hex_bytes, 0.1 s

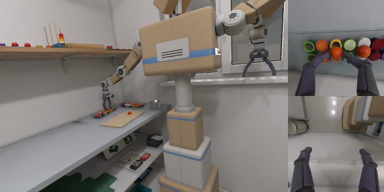R 687 119 937, 0 100 0, -81 0 59, 126, tips 0 -74 146, 0 74 147. L -392 343 1419, -5 100 2, -38 0 -93, 33, tips 0 25 146, 0 -24 147. Base. Camera 381, -2 18 98, 99 12 0

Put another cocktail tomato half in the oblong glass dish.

800800800800800800000800800800800800800800800800800800800B0B800800800800800800800800800
